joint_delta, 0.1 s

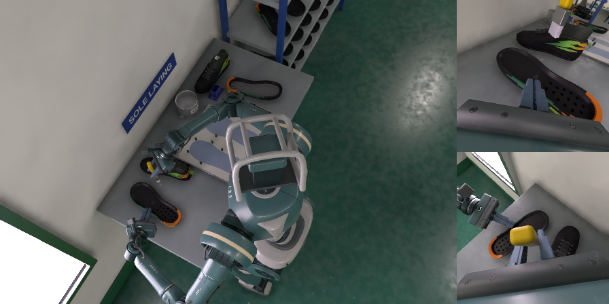R joints 66 20 -67 102 -123 71 18, 492 61 174, 36 51 -78, 83 -55 2, 21. L joints 9 42 -18 95 -81 55 -70, 469 185 37, 35 -82 -44, -92 -38 -2, 3. Torso joints 415. Base. Camera -169 438 1715, 25 -35 -90, -87 -48 -6

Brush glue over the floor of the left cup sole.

R489462478494484491501479 L500501497497496501503504 B500500500
